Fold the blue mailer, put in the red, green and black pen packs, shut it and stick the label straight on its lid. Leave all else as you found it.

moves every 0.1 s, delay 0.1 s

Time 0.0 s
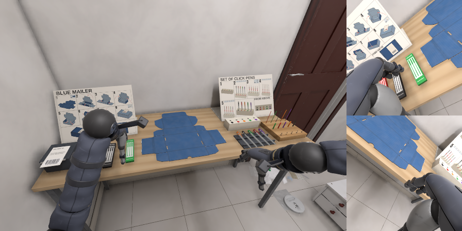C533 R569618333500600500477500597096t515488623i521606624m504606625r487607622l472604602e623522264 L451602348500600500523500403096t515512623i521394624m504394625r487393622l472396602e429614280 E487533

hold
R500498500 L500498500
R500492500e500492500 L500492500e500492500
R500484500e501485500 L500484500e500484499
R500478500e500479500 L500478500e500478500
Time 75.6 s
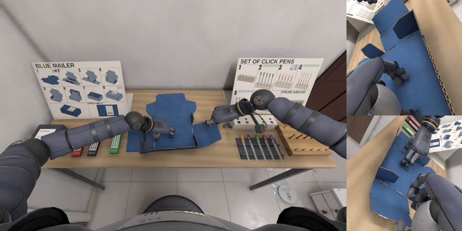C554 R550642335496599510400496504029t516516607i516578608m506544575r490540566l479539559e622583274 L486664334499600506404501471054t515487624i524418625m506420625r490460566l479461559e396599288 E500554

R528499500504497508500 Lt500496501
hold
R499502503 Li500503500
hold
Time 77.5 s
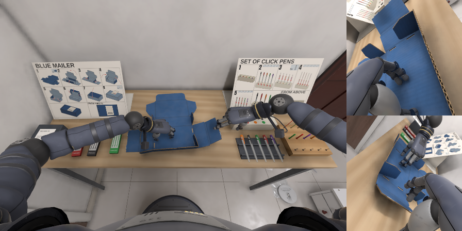C554 R560642334486598514401486500089t517492624i522605624m505587625r490540566l479539559e627580265 L486664334500600506404501471054t515488624i524419626m506420625r490460566l479461559e396599288 E500554

Rt498498500i501501500m501512500
Rt499499500 Lt501493500
hold
R490500501t500508501i500491501m500489500 L494510498
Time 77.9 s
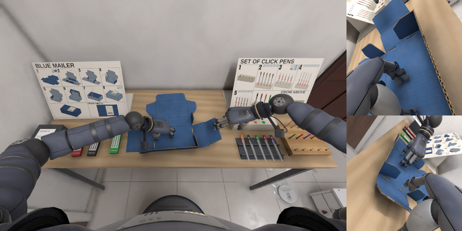C554 R559642334486598514401486500096t515488623i523606624m506606626r490540566l479539559e626580265 L486664334500600506404501471054t515488624i524419626m506420625r490460566l479461559e396599287 E500554

R475499499499500498500t500511501i500485501 L494489498i499507499
R463497496498499497500t500515501i500486501m500489500 L495467499i499509499
R459495494498499497500t500513500i500489500m500489500e490505518 L498450499501499499500t500502500i500500499
R459496492499499497500t500512500i500489500m500488500e488505520 L495456492502495499500t499510500i500489500m501494500
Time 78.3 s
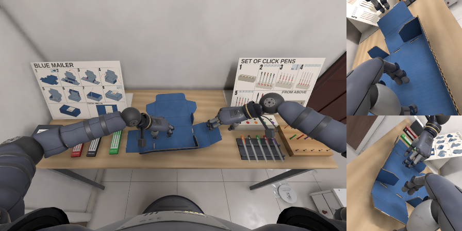C555 R549641332489599512401489499076t516501624i523591626m506594626r490540566l479539559e625581266 L484655332499600505404500471044t516481624i523426625m506420625r490460566l479461559e393597286 E500554

R460496493499499497500t499506500i500491500m500488500 L492473484502489498500t499519500i501480501m501486500
R460497493498499498500t500506500i500496500m500495500 L490488480502485497500t499521500i500482501m500483500
R460497494498499498500 L489498478503483496500t500515500i500486500
R459497494498499497500t501513499i500495499m500495499r500500498l500500499 L488502477503483496500
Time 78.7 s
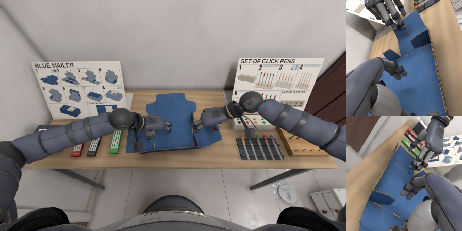C554 R532639329493599509400493498056t515511624i523581626m506582626r490540566l479539559e619585275 L481645326501600508411505455081t515501625i524406626m506405625r490460566l479461559e386594281 E500554

R460496494499500497500t500501500i500499500m500498500r499500500l500500501 L489503476503483496500m500498500
R460496493499500497500t500509499i500494499m500494499r500500498l500500499 L489503477503483497500
R460497493499499498500t499495500i500502500m500502500r500500501l500500501 L489503477503483497500
R463502494498499498500m500502500 L489503478504483496500
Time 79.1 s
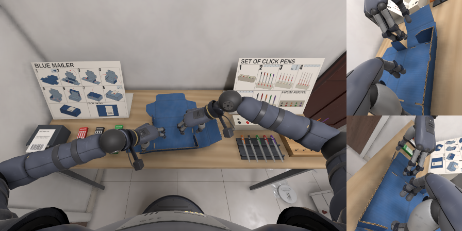C554 R514638327497600507400497497044t515518624i523577625m506578625r490540565l478539559e609589285 L476646316504599514425512435089t515505625i524402626m506402625r490460566l479461559e381598268 E500554

R468511495498499498500 L489504478504483496500
R477522496 L490504477503483497500e497509468
R490533498500500499500 L490503477503483497500e499508469
R499539499 L490503477503483497500e500508468
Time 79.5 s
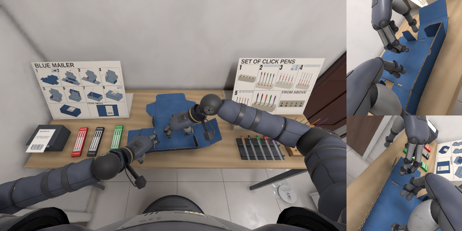C554 R503644325500600505400500496052t515513624i523580625m506580625r490540566l478539560e599594292 L472647307506598520445519419089t515505625i524402626m506402625r490460566l479461559e379603253 E500554

R501541500e495512493 L490503478504483497500e502508467
R500538500 L490503478504483497500
R499533500 L489504478503483497500
R500525499 L489503478503482497500
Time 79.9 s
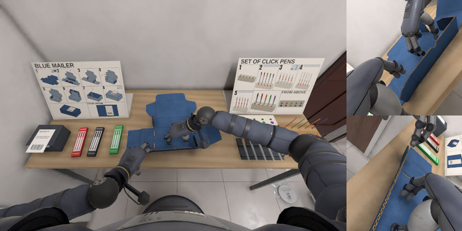C554 R503661325500600505400500497052t515513624i523580625m506580625r490540566l478539560e596600289 L467648297505597526468526409089t515505625i524402626m506401625r490460566l479461559e379605239 E500554

R501516500 L490503477504482497500
R501511500 L493503482503487497500
R502515500i500501501 L496502492501494499500
R502517500t501501501
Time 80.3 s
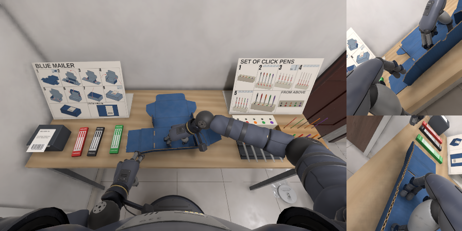C554 R502665326499600506400499496052t514512624i523579625m506580625r490540566l478539560e594602289 L463649290504595531490531406089t515505625i524401626m506401625r490460566l479461559e381607227 E500554

Ri501503501
hold
Rt501503501i501505501
Rt501504500
Ri500506501
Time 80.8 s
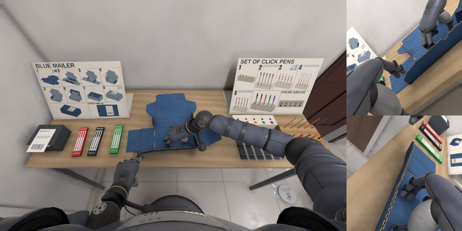C554 R502665326499600506400500497053t515512625i524578625m506580625r490540566l478539560e594602289 L463649290503595531490531405089t515505625i524401626m506401625r490460566l479461559e382608226 E500554

hold
Rt501504500i500506501 L500500504
Rt501505500i500507501
Rt501505501
Ri500507501
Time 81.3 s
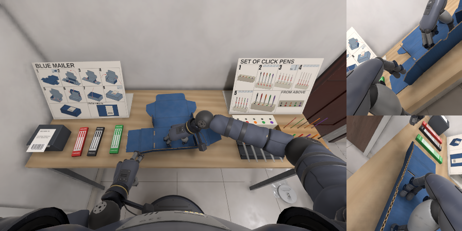C554 R502665326499600506400499496052t515512624i524578625m506580625r490540566l478539560e594602289 L463649290503595531490531405089t515505625i524401626m506401625r490460566l479461559e382608227 E500554

Ri500508501
L500501503t500499500i500502500m500502500
L500504505t500490500i500510500m500510500
Ri500508501 L500507508t500495501i500502500m500503500
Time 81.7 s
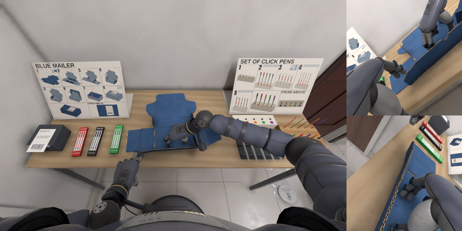C554 R502665326499600506400500496052t515513625i524579625m506580625r490540566l478539560e594602290 L463649290503595531490531405087t515504625i523403626m506403625r490460566l479461559e382608227 E500554

Rt501504500 L500508510t500501500i500500499m500501500
L500508510t500499499i500503500m500504500
Ri500509501 L500508510i500504500m500505500
L500509510t500491499i500506500m500505500
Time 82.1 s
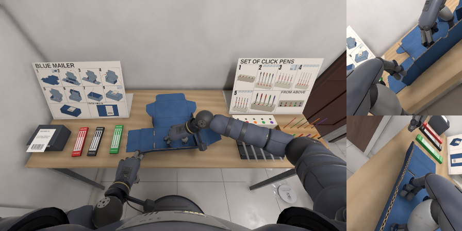C554 R502665326499600506400499496052t515513625i524579625m506580625r490540566l478539560e594602289 L463652293503595531490531405077t515500625i523408625m506409625r490460566l479461559e382609228 E500554

L500512511t500495500i500504500m500505500
L499516512t500495500i500505500m500505500
Rt501504499i500510500 L498519513t500499500i500501500m500501500e502503507
L499518514t500491500i500504500m500503499r500500499l500499499e502504508
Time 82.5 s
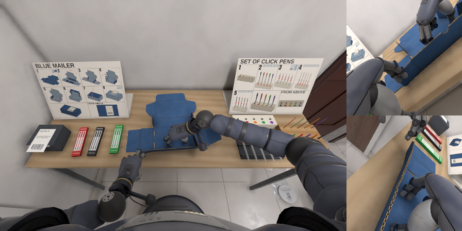C554 R502665326499600506400499496051t515513625i524579626m506580625r490540566l478539560e594602289 L463658297503595531490531405064t515493624i523414625m506415625r490460566l479461559e384610229 E500554

L497509521t500495500i500505500m500504500r499500500l500499500e502503511
L495499530t500495500e500502516
L497494532498498500500t500497500i500502500l500500501e503504520
Rt501504501 L501495528496496500500t500490499i500504499m500504499r500500498l500500499
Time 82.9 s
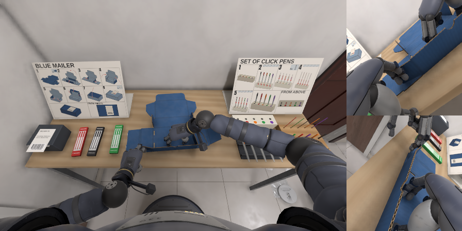C554 R502665326498600505400499496052t515513624i524580625m506580625r490540566l478539560e594602289 L462660306503595531490531405053t515487624i523418625m506420625r490460566l479460559e384611234 E500554

Ri500510501 L506496524494494500500t501484498i500507499m500506499r500500497l500500497
L511496523492492500500t500502500i501499500m500499500r500500501l500501500
L517497520490491500500i501495501m500497501l500500501
L521498516490491500500t499507501i501497501m500499501r500500502
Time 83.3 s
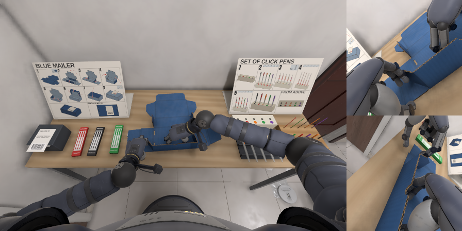C554 R502665326499600506400499496052t515513624i523580625m506580625r490540566l478539560e594602289 L466658315500598522500522402041t516479624i523424625m506422625r490460565l478461558e391617243 E500554

L522499512491492500500l501500501
L521500509492494500500t500497500i500502500
Ri501511500 L518501506493497500500t500494500i500505500m500505500e524509515
L514501505494499499500i500507500m500508500e516505513
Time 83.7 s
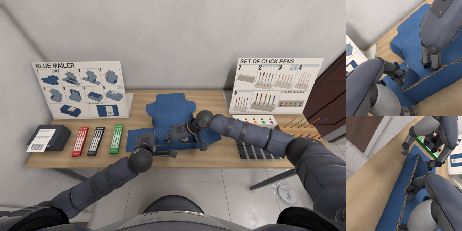C554 R502665326499600505400499496051t515514624i523580626m506580625r490540566l478539560e594602289 L475657319499600510510510401045t515483624i524423625m506423625r490460566l479461560e406625250 E500554

L511502503496500499500t500496500i500501500m500505500
L509502502497502499500t500494500i500498500m500505500
L506502501497503500500t500496500m500505500
L504501502497502500500t500494500i500498500m500508500
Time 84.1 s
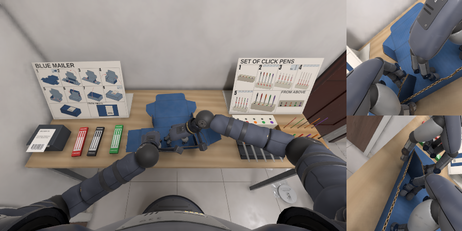C554 R502665326499600506400499496051t515514624i524580625m506580625r490540566l478539560e594602289 L479657318500600504509504400034t515476624i523425625m506430625r490460566l479461560e411627254 E500554

Rt501503500 L504501502497501500500t500501500m500505500
L503501502m500505500
L503502501498501499500m500505500
Ri500511500 L502502500m500505500
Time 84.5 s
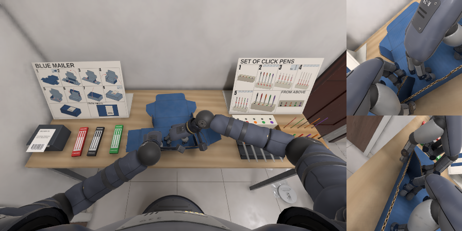C554 R502665326499600505400499496051t515514624i524580625m506580625r490540566l478539560e594602289 L481657318500600501507501400031t515476625i523424625m506437626r490460566l479461560e413627255 E500554

L501502501499500500500t500496499i500502500m500501499
Lt501485497i500507499m500505497r500500498l500500498
Rt500502501 Lt502481495i499509498m500506496r500500497
Ri500511501 Lt501489498i500505499m500505498l501500497
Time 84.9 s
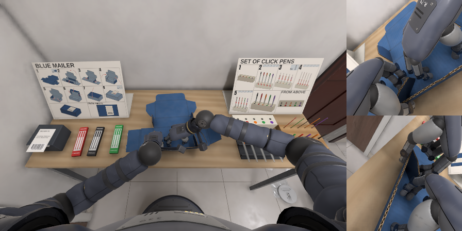C554 R502665326499600506400499496051t515514624i524580625m506580625r490540566l478539560e594602289 L482657318500600500507500400022t515471624i523428625m506440624r490460565l479461559e414628255 E500554

Lt501494499i500503500m500506499r500500497l501499497
Lm500506499r500500497
Lt501496499i500502500l500500498
Lt501494499i500503500m500505498r500500497l500500498
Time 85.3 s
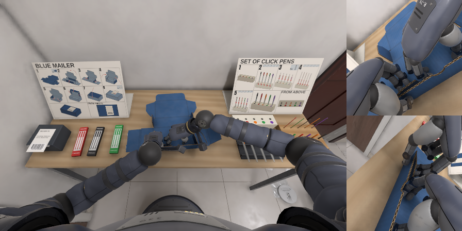C554 R502664326499600506400499496051t515514625i524580626m506580625r490540566l478539560e594602289 L482657318500600500507500400013t515466623i523433625m506445624r490460561l479460555e413628255 E500554

Ri500512500 Lt501493499l500500498
Li500502500m499504499r500499497l500499498
Rt501501500 Lt501493499i500502500m499505499l500499498
Li500502499m499506498r500499498
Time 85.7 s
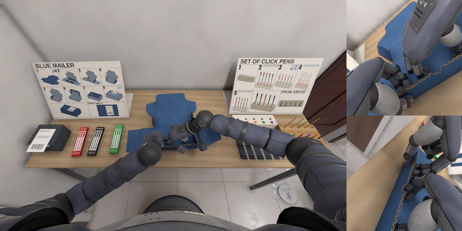C554 R502664326499600506400499496051t515514625i523580626m506580625r490540566l478539560e594602290 L482657318500600500507500400009t515464623i523435624m506446624r490459558l478460553e414628256 E500554

L498501503t501496499i500501500m500503499r500500499
Rt501501500 L497499502t500499499i500499500m500500499r500500501l500500501
L495496501500500500500t500500499
Ri501513500 L495492501t499501499i500497500m500498499
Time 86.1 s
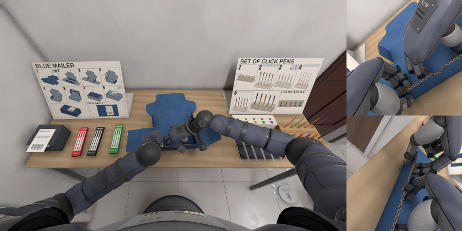C554 R502664326499600505400499496051t515514624i523580626m506580625r490540566l478539560e594602289 L481657317500600500507500400009t515464623i523436624m506446624r490459558l478459552e413627255 E500554

Rt501501500 L495484503500501500500t500499500i500499500m500500499
L495471506500505500500t499500500i500498500m500499500
L495468510500509500500t500501500m500499500
L495480515500514500500t500502500i500500501m500495500r500501501l500501501e485488519
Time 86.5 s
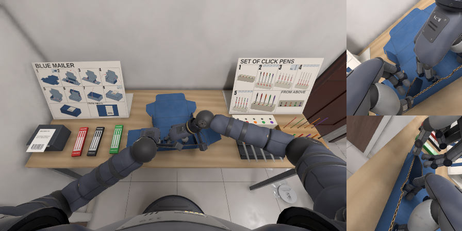C554 R502665326498600505400499496051t515514624i524580626m506580625r490540566l478539560e594602289 L479647318500600501502501400012t515466623i523434624m506444624r490459559l478459553e412626257 E500554

L495495519499518501500t500504501i500501501m500492501r500500503l500500502
Ri500513499 L494502522500519501500t500504501m500493501r500500504l500500502
L495503523500519500500m500495501r500500504l500500502
L495503522500519500500r500499503
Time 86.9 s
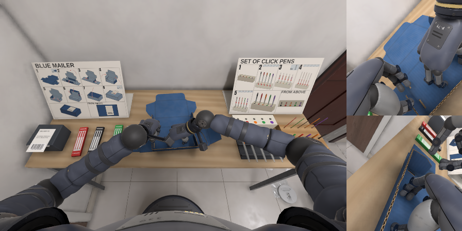C554 R502664326499600505400499496052t515514624i524581625m506580625r490540566l478539560e594602289 L477644325498600501477501403020t514470624i523435625m506436625r490459562l478459555e405621264 E500554

Rt500500501 L495503522500520500500t501501500r500500502l500500502
Ri500509500 L495503522500520500500r500500502
Ri501508501 L495503522500519500500t500501500
L495503522500519500500t500501500r500500502l501500501
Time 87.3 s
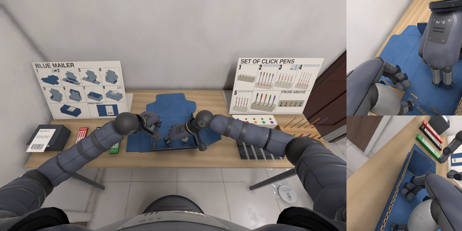C554 R502665326500600506400500497054t515513624i523584625m506580625r490540566l478539560e594602290 L476645334498600502450501414022t515471624i523435625m506435625r490459565l478460557e398614270 E500554

Rt500505500i500499501m500498500r500500499l501500499 L496503522500519500500l501501503
Rt500510499i500496500m500496499r500500497l501500497 L496503522500519500500
Rt500513499i500494500m500495499 L495503522501519500500
Rt500512499r500500497 L495503521501519500500
